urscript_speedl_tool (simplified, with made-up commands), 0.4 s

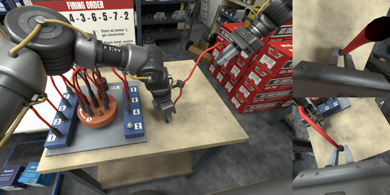R 293 287 465, -56 83 1, 2 0 100, 18. L 98 478 326, 30 95 -6, 23 -13 -96, 18. Base. Head -10 48. Camera 513, 0 74 67, 100 0 0

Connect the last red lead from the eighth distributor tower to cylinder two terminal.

right: speedl(in_tool([0.002, 0.000, 0.001, 0.00, 0.00, 0.00]), a=5)
right: rq_move(255)
left: speedl(in_tool([0.026, 0.025, -0.146, 0.12, 0.09, -0.18]), a=5)
left: rq_move(255)
set_base([0.000, 0.000, 0.000])
set_head([0.00, 0.00])
